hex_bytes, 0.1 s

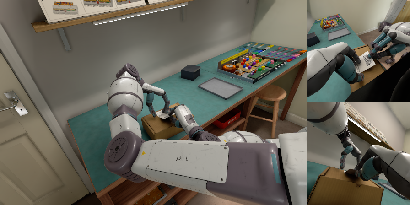R 28 524 642, -40 53 75, -4 -82 57, 0, tips 22 48 153, 25 67 155, 9 55 81. L -29 534 695, 10 92 -37, -89 -8 -45, 41, tips 21 -27 153, 30 -89 155, 6 -87 153. Base. Camera 1431, -6 56 83, 99 11 0

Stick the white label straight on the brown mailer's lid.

800800800800800800FED7FD7F3802800816801800800800800800800800800800A148008008008008008007F87E7810800800800
